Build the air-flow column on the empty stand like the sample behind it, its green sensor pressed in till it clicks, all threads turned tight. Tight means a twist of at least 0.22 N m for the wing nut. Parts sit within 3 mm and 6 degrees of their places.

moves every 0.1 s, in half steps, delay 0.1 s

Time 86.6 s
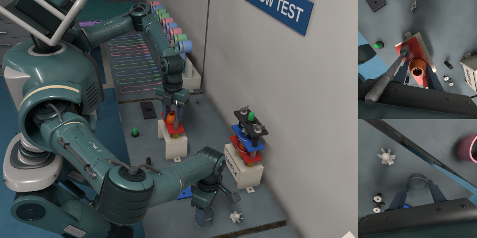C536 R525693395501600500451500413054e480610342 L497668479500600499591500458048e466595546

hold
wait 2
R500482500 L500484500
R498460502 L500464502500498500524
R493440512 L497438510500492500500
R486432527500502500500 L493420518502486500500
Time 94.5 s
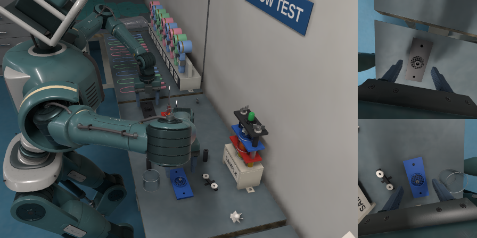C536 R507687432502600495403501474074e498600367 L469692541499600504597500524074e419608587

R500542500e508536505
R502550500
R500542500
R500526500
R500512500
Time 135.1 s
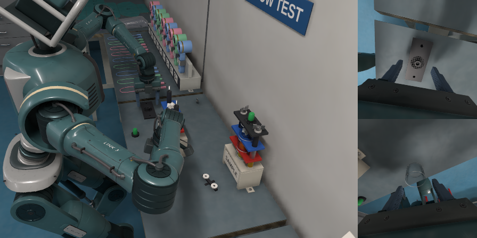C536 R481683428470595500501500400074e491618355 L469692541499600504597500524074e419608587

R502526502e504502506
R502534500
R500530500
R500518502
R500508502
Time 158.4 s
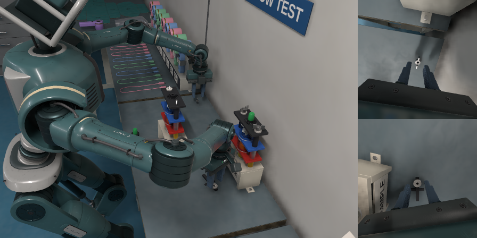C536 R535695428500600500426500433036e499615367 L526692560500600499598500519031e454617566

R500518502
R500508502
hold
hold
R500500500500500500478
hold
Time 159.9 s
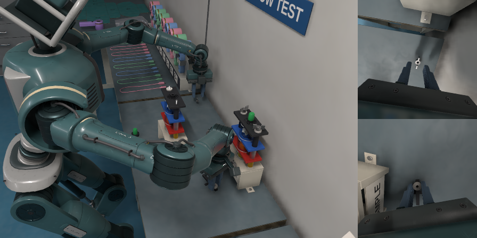C536 R535698428500600500426500433020e499616368 L526692560500600499598500519031e454617566

R485436519
R470422536500498500500
R465412544500496500500
R463410546
R461412547500498500500e503454520
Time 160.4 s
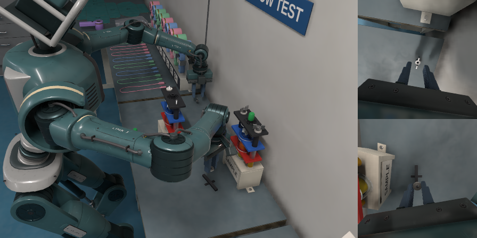C536 R529678435501600500427501432020e499607369 L526692560500600499598500519031e454617566

R461414547500498500500e503452524
R461412547500498502500
R463412546500498502500
R461414547500496500500
R461412547
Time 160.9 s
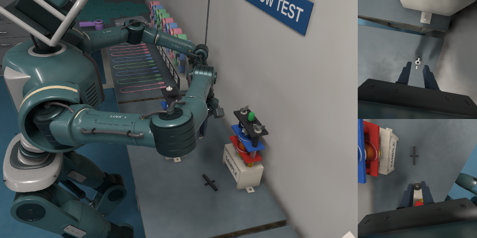C536 R520656447501600500428500431020e500597374 L526692560500600499598500519031e454617566

R461412547500498500500
R461418548500498502500e495452544
R457448555
R454478559
R459504551
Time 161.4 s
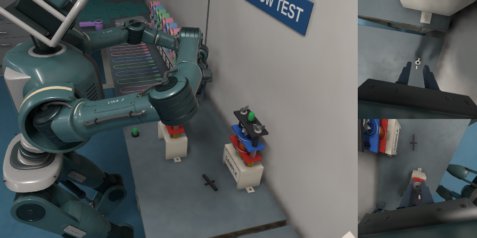C536 R508635460500600500430500429020e500586386 L526692560500600499598500519031e454617566

R468516538
R483514521
hold
hold
hold
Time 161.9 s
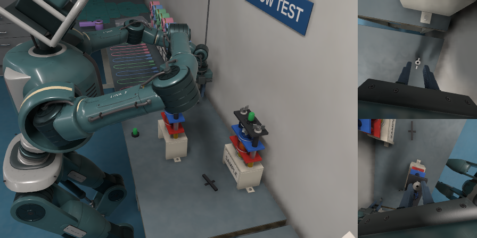C536 R501637469500600500430500429020e501585394 L527692560500600499598500519031e454617566

L500508500
L500518500
L502530500
L502536500
L500530500
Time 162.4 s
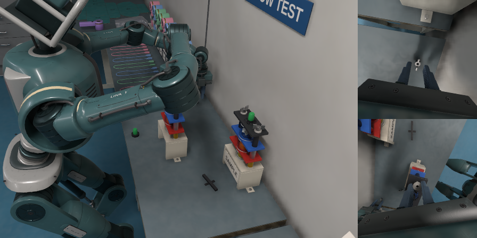C536 R501637469500600500430500429020e501585394 L527695560500600499598500519031e455619566

L500518500
L500510500500502500500
hold
hold
L500498500
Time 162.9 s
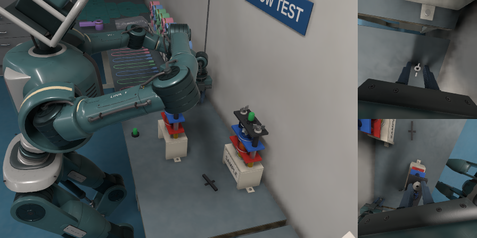C536 R502637469500600500430500429020e501585394 L527700560500600499598501518031e455621565

hold
hold
R500502500 L500500500500500500469
R500504500
R500508500
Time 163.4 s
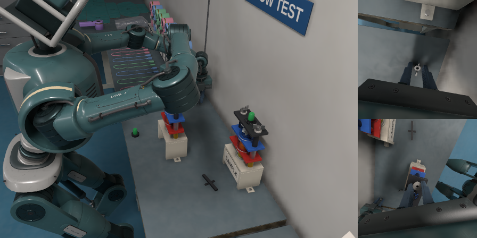C536 R501637469500600500430500429020e501585394 L527700560500600499598500518020e455621565

R500510500
R500510500
R500510500
R500508500
hold
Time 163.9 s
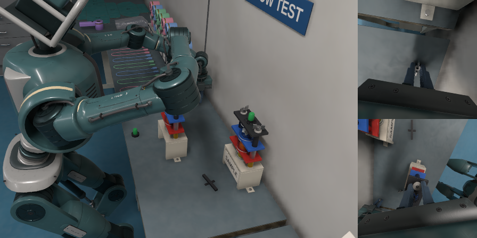C536 R501640469500600500430500429020e501586394 L527700560500600499598501518014e455621565

hold
hold
R500508500
R500516500
R500514500
R500506500500500500512
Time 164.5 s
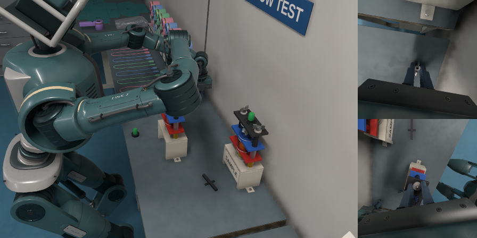C536 R502642469500600500430500429020e502587394 L527700560500600499598501518014e455621565

hold
hold
hold
hold
hold
hold
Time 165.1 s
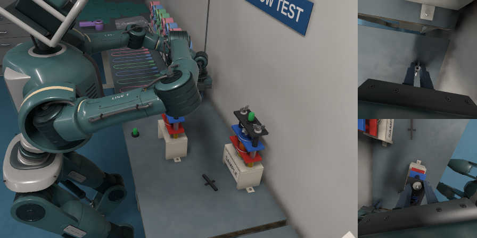C536 R501642469500600500430500429032e502587394 L527700560500600499598500518014e455621565

hold
R500474500 L500482500
R500450494 L498462496
R504460468e488480471 L488442475500498500500
R510488439 L477434453500496500500
R515510417 L470428440500494500500
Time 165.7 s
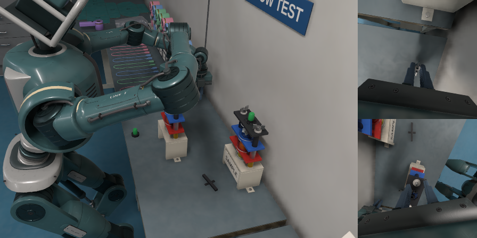C536 R502635466500600500430500429032e500584391 L526693558500600499598500519014e454617567

R516522407 L468428436500494500500e483448513
R516528403 L468428434500494502500e486452507
R516530403 L470428432500494502500e488458503
R516530405 L470428434498494502500e492458498
R518528405 L468428434498496502500e494462496
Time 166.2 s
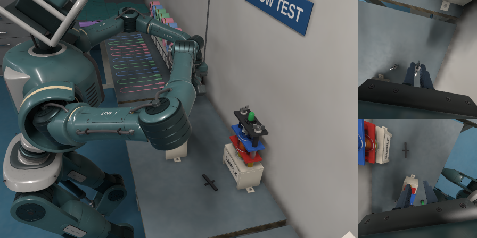C536 R506641441500600501430500429032e495591367 L517673541500600500597500524014e449604570

R518528403 L468428432500496500500e496464494
R516528403 L470428432500494500500e499464490
R516528405 L470428434500494500500e503460484
R516528407 L470430436500494502500e503460482
R515524417 L470428434e505460478
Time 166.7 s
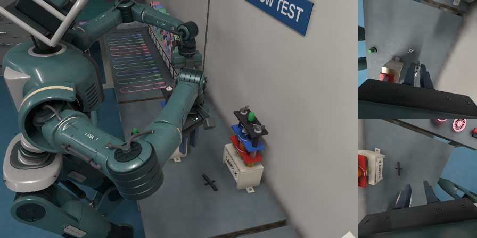C536 R511649415500600500430500429032e482601346 L509654523500600500596500529014e448594568

R512520431500500498500 L468428434500496500500e505460476
R509514451 L468430434500494500500e504460474
R504508472 L468438434498494500500e506462472
R503504488498500500500 L468466430e512472469
L468498430500498502500e516484471
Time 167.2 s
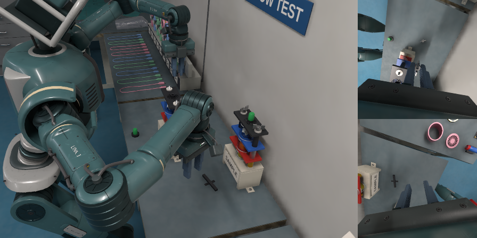C536 R513653399501600501430501429032e472607337 L500635505500600500594500534014e449583561

L474516441
L481520459
L489514481
L498506494
hold
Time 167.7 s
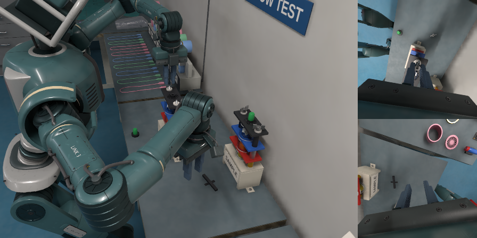C536 R514654399501600500430500429032e472607337 L494637492499600500594501535014e453581555

hold
hold
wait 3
L500504500
L500508500500500498500
L500510500
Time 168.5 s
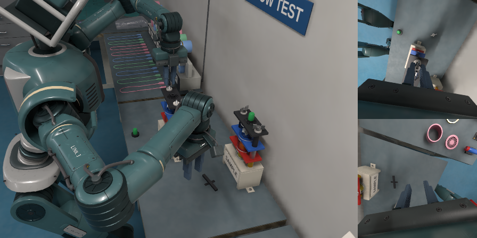C536 R514654399501600500430500429032e472607337 L494638492499600500594501535014e453581555

L500508500
L500508500
L500510500
L498510500
L500510500
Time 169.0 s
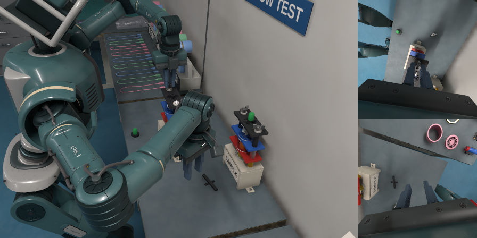C536 R514654399501600500430500429032e472607337 L494640492500600500594500535014e454582556

L500508500
L500508502
hold
L500500500
hold
hold
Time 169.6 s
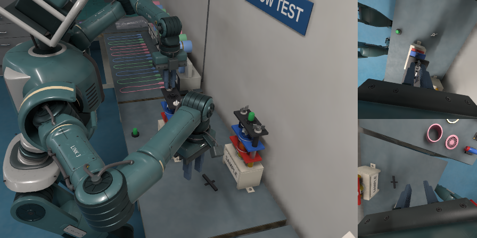C536 R514654399501600500430500429032e472607337 L494641492500600500594500535014e454583556

hold
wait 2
L500502502500546500500
L500502500500592500500
L500504500500612502500
L500504500500614502500e508522504
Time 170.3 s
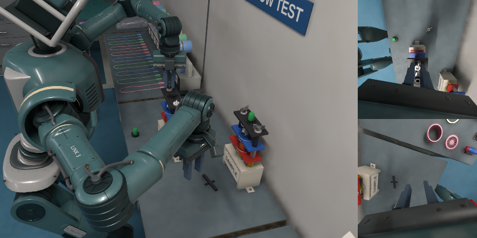C536 R514654399501600500430500429032e472607337 L494641492500600500600500492014e455585556

L500504500500614500500
L500504500500606500522
L500504500500566500500
L500502500500524500500
hold
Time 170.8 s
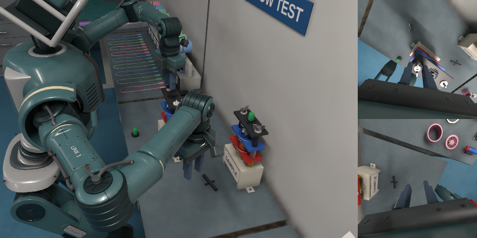C536 R514654399501600500430500429032e472607337 L494641492500600500562500422034e457591557

hold
hold
L502500502
L514498507500492500500
L529498512500482500500
L539498508500474500500
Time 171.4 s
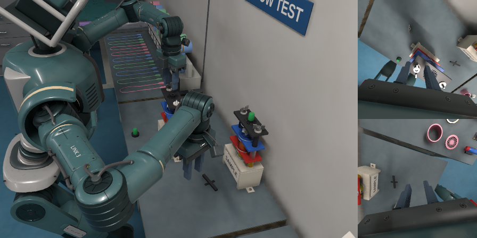C536 R514653399501600500430500429032e472607337 L497641493500600500567500426036e457591557

L540500498500466500500
L533500486500462500500e516492473
L522500475500462500500e514486471
L504500460500462500500
L483500453500462500500
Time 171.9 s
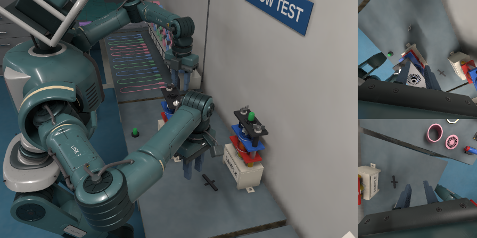C536 R514653399501600500430500429032e472607337 L504641490499600500586501449036e460589552

L468500466500462498500
L465500490500462498500
L467500514498460500500
L470500528498460502500
L481500549500462502500
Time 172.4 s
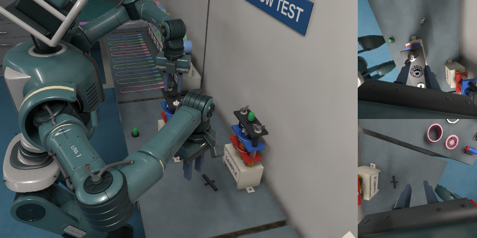C536 R514654399501600500430500429032e472607337 L496641487500600499599500487036e458586553

L496500564500462500500
L514500559500462500500
L527500540500462500500e489496511
L533500518502462500500e502490492
L536500502502462500500
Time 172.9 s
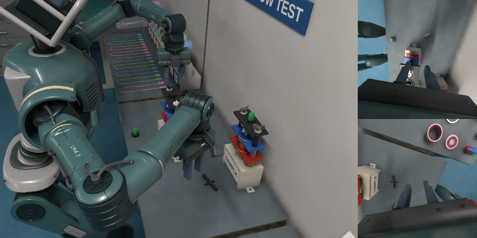C536 R514654399501600500430500429032e472607337 L498641499499600499598501519036e453586560

L533500478500462500500
L525500456500462500500
L505500454500462500500
L484500467500462500500
L469500484500462498500
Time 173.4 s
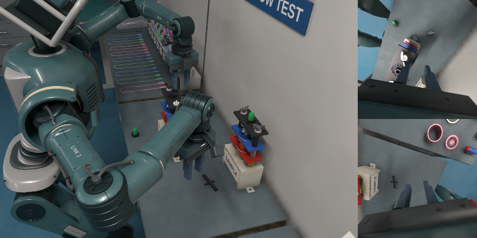C536 R514654399501600500430500429032e472607337 L503641491499600499585501553035e457584552

L460498494500462498500
L449498517500462500500
L448500539500460502500
L463500548500460502500
L487500545500462500500e468492530
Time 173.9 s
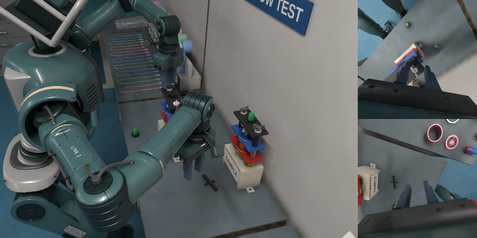C536 R514653399501600500430500429032e472607337 L491641497500600500558500582036e449580559

L508500536500462500500e479492515
L522500527500462502500
L539500512500462500500
L550500491500462500500
L539500476500462500500
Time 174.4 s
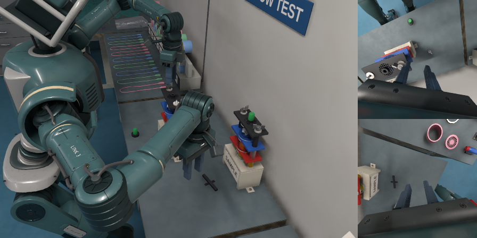C536 R514653399501600500430500429032e472607337 L498641501499600499525501597036e449579559

L516502467500462500500
L492500464502462498500
L478500465500462498500
L454500473500462500500
L435500486500462500500
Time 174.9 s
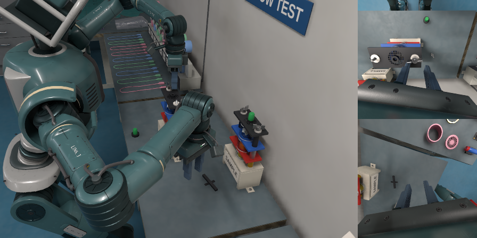C536 R514654399501600500430500429032e472607337 L497641494500600500493500600035e452577554

L438500504500462500500e465474516
L457500519500462500500
L476500530500462502500
L492500535500462502500
L516500535500462500500
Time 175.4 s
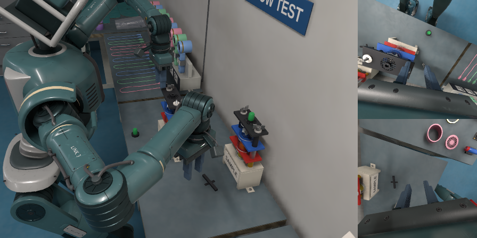C536 R514654399501600500430500429032e472607337 L486641497500600500458500591036e444572558

L538500532500462500500
L543500513500462500500
L536500492500462500500
L524500470500460500500
L514500461502462500500
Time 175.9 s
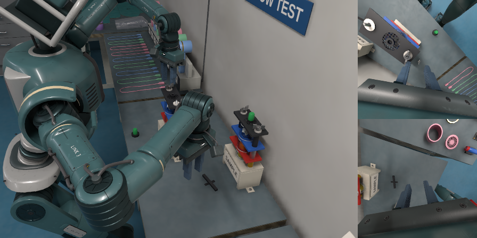C536 R514653399501600500430500429032e472607337 L494641499499600500426500568035e446571555

L493500458502470500500
L480500461500478500500
L489502477
L505506492498498500464
L512506499
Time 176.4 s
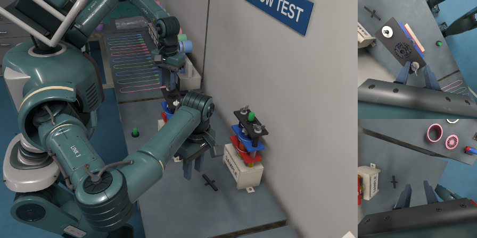C536 R514654399501600500430500429032e472607337 L493641492499600500416499554036e447568550

L506502502500500500500
hold
hold
hold
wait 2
L498500500500536500500e500504504
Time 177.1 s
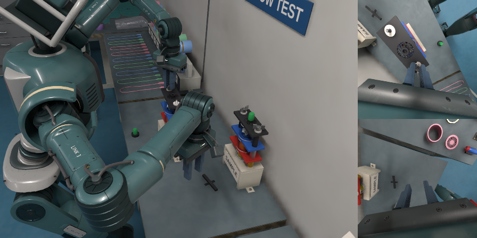C536 R514654399501600500430500429032e472607337 L494642492499600500416499554013e448569549

L498500500500572500500
L498500500500586500500
L498500500500586500500
L498500500500586500500
L498500500500584500500
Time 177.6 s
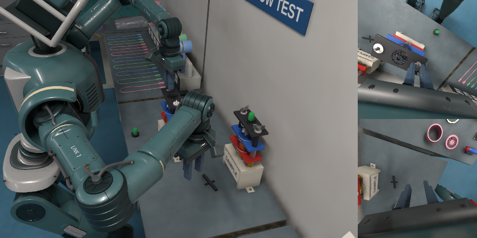C536 R514654399501600500430500429032e472607337 L494642492499600500465500594013e451574552

L498500500500576500500
L498500498500562500500e504510506
L498500498500542500500
L498500498500528500500
L498500500500520500500
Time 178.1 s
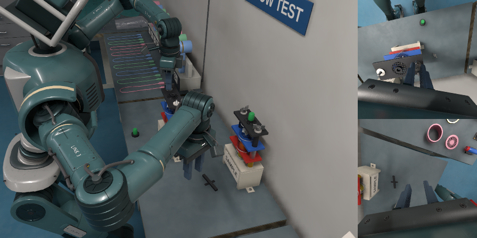C536 R514654399501600500430500429032e472607337 L494642492500600500520500598013e452577554

L498500498500520500500
L498500498500520500500
L500500500500498500500
hold
hold
